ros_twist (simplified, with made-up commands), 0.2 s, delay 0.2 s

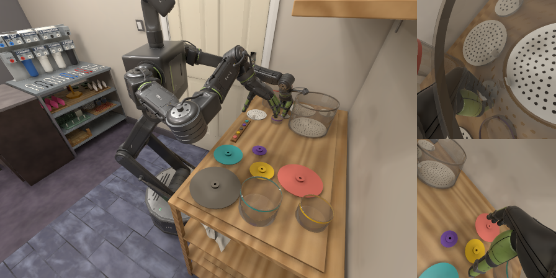R 480 -142 254, 0 1 -100, 100 1 0, 96, tips 15 -12 123, 21 106 124, 4 106 125, -13 107 122, -28 104 102. L 648 225 34, -11 -21 -97, -46 -86 24, 0, tips 15 -40 125, 16 -55 126, 7 -44 69, -10 -41 61, -21 -40 55. Base. Camera 436 -818 635, -19 76 -62, 98 22 -3

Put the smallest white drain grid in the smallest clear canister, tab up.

right_twist: {linear: {x: 0.000, y: 0.000, z: 0.000}, angular: {x: 0.00, y: 0.00, z: 0.00}}
right_gripper: {position: 0.096}
right_thumb: {thumb_x: 0.000, thumb_y: 0.000, thumb_z: 0.000}
right_index: {index_x: 0.000, index_y: 0.000, index_z: 0.000}
right_middle: {middle_x: 0.000, middle_y: 0.000, middle_z: 0.000}
right_ring: {ring_x: 0.000, ring_y: 0.000, ring_z: 0.000}
right_little: {little_x: 0.000, little_y: 0.000, little_z: 0.000}
left_twist: {linear: {x: -0.051, y: -0.043, z: 0.142}, angular: {x: -0.11, y: 0.05, z: -0.17}}
left_gripper: {position: 0.000}
left_thumb: {thumb_x: 0.000, thumb_y: 0.000, thumb_z: 0.000}
left_index: {index_x: 0.000, index_y: 0.000, index_z: 0.000}
left_middle: {middle_x: 0.000, middle_y: 0.000, middle_z: 0.000}
left_ring: {ring_x: 0.000, ring_y: 0.000, ring_z: 0.000}
left_little: {little_x: 0.000, little_y: 0.000, little_z: 0.000}
cmd_vel: {linear: {x: 0.000, y: 0.000}, angular: {z: 0.00}}
